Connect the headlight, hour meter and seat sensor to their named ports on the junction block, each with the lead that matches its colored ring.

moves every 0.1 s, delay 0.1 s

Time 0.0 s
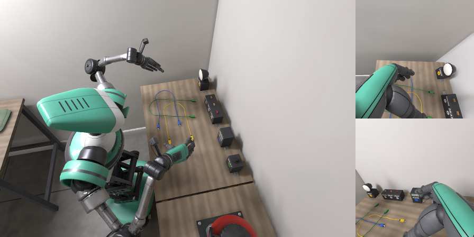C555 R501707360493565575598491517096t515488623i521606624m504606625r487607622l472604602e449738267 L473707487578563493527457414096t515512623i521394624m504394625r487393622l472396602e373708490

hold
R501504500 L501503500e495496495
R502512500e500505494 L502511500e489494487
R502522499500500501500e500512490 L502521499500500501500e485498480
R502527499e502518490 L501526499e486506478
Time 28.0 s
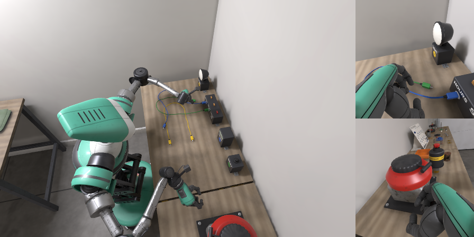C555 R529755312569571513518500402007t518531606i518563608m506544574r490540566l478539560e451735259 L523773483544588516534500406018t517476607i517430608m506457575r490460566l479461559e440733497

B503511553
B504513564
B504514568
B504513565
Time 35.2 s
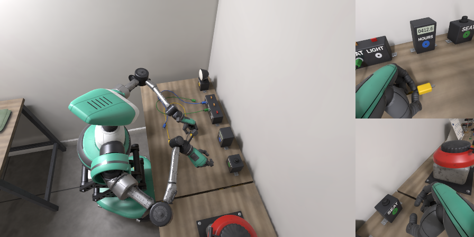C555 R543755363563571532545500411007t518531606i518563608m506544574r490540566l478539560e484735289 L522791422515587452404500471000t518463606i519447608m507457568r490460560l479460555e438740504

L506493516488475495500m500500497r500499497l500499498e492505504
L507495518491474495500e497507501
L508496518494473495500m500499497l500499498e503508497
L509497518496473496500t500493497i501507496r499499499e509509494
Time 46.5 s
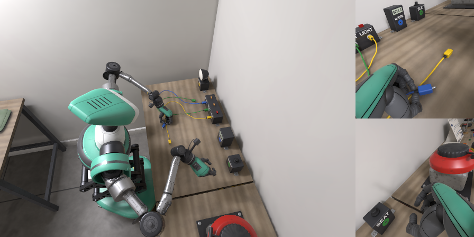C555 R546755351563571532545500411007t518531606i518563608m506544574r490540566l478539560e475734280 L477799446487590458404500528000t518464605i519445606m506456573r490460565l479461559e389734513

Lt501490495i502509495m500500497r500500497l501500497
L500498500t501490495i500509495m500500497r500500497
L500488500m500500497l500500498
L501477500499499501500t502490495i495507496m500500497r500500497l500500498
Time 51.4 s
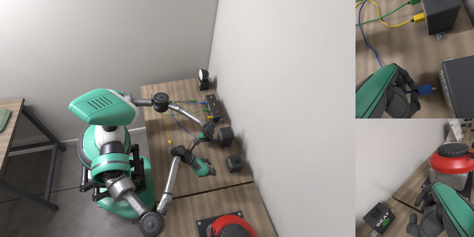C555 R546755351563571532545500411007t518531606i518563608m506544574r490540566l478539560e475735280 L553791405536587467545453424000t516461605i519447607m506455563r490458556l478458551e475736445

L507499501e500493493
L507499501e501494491
L505500501e501498491
L505500502500503500500
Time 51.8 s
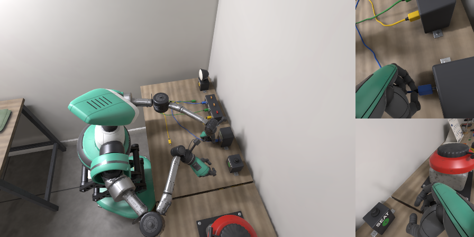C555 R545755350563571532545500411007t518531606i518563608m506544574r490540566l478539560e475734280 L555791406535586463545450426000t516461605i519447607m506455563r490458556l478458551e475735443

L505498501500506500500
L505500502500508500500
L506500502500507500500
hold
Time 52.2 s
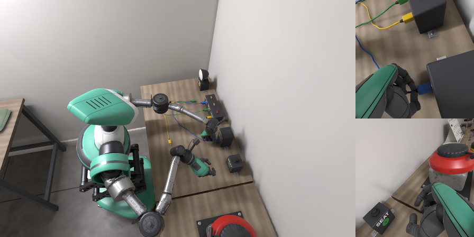C555 R545755350563571532545500411007t518531606i518563608m506544574r490540566l478539560e475734280 L556791406531586460539450423000t516461605i519446607m506455563r490458556l478458551e475734441

hold
L505501502
hold
hold
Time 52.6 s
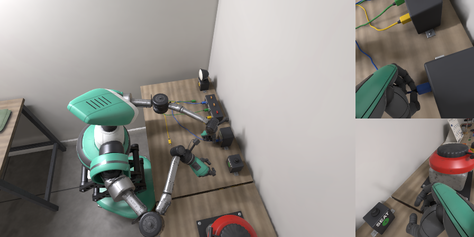C555 R545755350563571532545500411007t518531606i518563608m506544574r490540566l478539560e475734280 L556790405530586459538450422000t515461605i519446607m506455563r490458556l478458551e475734440

hold
L502502502
L499502502
L495502501
L491501499
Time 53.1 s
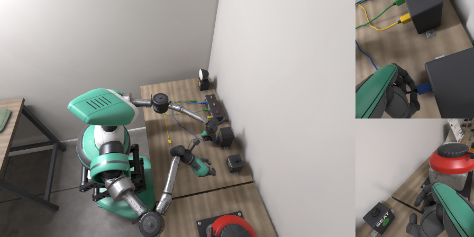C555 R545755350563571532545500411007t518531606i518563608m506544574r490540566l478539560e475734280 L556791406531586459538450422000t515461605i519446607m506455563r490458556l478458551e475734442

L487500497
L487500497
L491500499
L496500500
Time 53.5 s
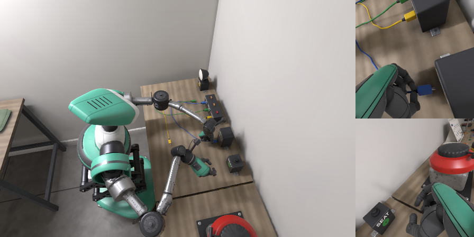C555 R546755351563571532545500411007t518531606i518563608m506544574r490540566l478539560e475734280 L552791405531586459537450422000t516461605i519447607m506455563r490458556l478458551e475735448

hold
hold
hold
hold
L501500500500497499500
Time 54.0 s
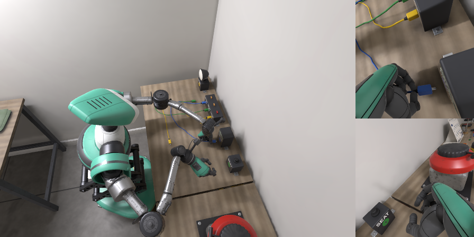C555 R546755350563571532545500411007t518531606i518563608m506544574r490540566l478539560e475734280 L551791405530586459537450422000t516461605i519447607m506455563r490458556l478458551e474735449

L503502500501493498500
L505502500501492498500
L506502501500493499500
L508500502500495499500
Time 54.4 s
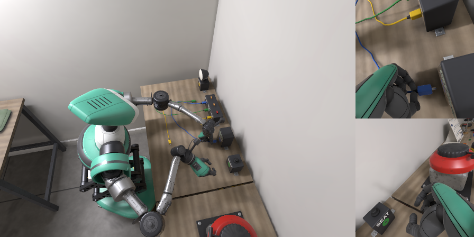C555 R546755351563571532545500411007t518531606i518563608m506544574r490540566l478539560e475734280 L553792405535586463543450425000t516461605i519447607m506455563r490458556l478458551e474735447

L508500502
L507499501
L505500501500501500500
L505499501500504500500
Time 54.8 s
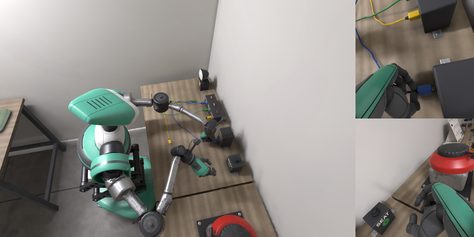C555 R546755351563571532545500411007t518531606i518563608m506544574r490540566l478539560e475734280 L556792406537586464545449426000t516461605i519447608m506455563r490458556l478458551e475735443

L505499502500507500500
L506499502500509499500
L507500502500509499500
L506500502500506500500
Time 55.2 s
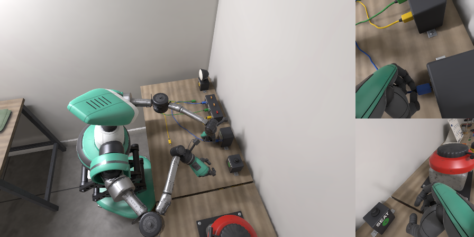C555 R545755350563571532545500411007t518531606i518563608m506544574r490540566l478539560e475734280 L556791405533585460537449422000t515461605i519446608m506455563r490458556l478458551e475735442

L506500503500503500500
hold
hold
L503502502
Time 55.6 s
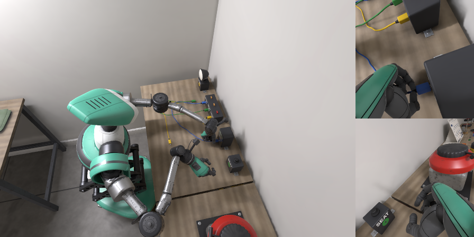C555 R545755350563571532545500411007t518531606i518563608m506544574r490540566l478539560e475734280 L556791405532585459534449421000t515461605i519446608m506455563r490458556l478458551e475735442

L500502502
L496502501
L492501499
L488500497
